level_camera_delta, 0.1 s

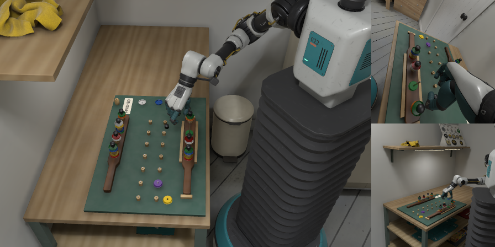R -16 955 969, 0 100 0, -57 0 -82, 24, tips 16 20 107, 16 74 108, 6 44 74, -10 40 66, -22 39 59. Base. Camera 1048, 0 71 70, 100 0 0

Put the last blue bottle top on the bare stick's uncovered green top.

R455511533500493500500i500500500m500500500r500500500l500500500
